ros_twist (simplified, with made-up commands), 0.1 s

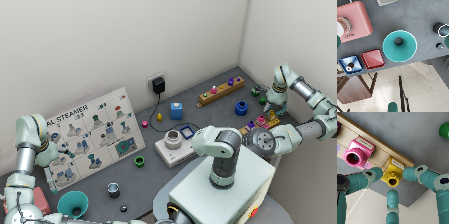R 187 -621 78, 0 0 -100, -18 -98 0, 33, tips 0 -24 146, 21 12 146, -21 12 146. L 515 286 284, 0 0 -100, 0 -100 0, 142, tips 0 82 147, 71 -41 147, -71 -41 147. Base. Camera -239 459 1378, 45 -45 -77, -72 -70 -2

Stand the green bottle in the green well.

right_twist: {linear: {x: 0.101, y: -0.066, z: 0.078}, angular: {x: -0.06, y: 0.01, z: 0.17}}
right_gripper: {position: 0.036}
right_thumb: {thumb_x: 0.000, thumb_y: 0.000, thumb_z: 0.000}
right_index: {index_x: 0.000, index_y: 0.000, index_z: 0.000}
right_middle: {middle_x: 0.000, middle_y: 0.000, middle_z: 0.000}
left_twist: {linear: {x: 0.000, y: 0.000, z: 0.000}, angular: {x: 0.00, y: 0.00, z: 0.00}}
left_gripper: {position: 0.142}
left_thumb: {thumb_x: 0.000, thumb_y: 0.000, thumb_z: 0.000}
left_index: {index_x: 0.000, index_y: 0.000, index_z: 0.000}
left_middle: {middle_x: 0.000, middle_y: 0.000, middle_z: 0.000}
cmd_vel: {linear: {x: 0.000, y: 0.000}, angular: {z: 0.00}}
